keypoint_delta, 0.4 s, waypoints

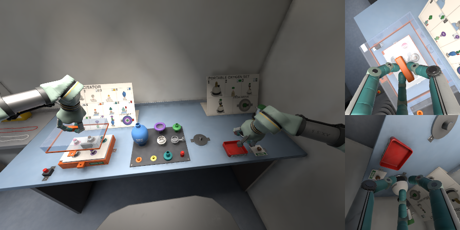R 358 471 412, 15 87 48, -19 -45 87, 31, tips 0 -24 147, 20 12 146, -20 12 147. L -460 415 406, -42 90 9, -5 -12 99, 16, tips 0 19 147, 11 -9 145, -12 -8 145. Base. Camera 616, 0 64 77, 100 0 0

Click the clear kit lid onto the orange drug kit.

R500500500502502495500498503i500500500m501500500 L500542498500501486499498516t500491496i498508498m500505499 B500500500
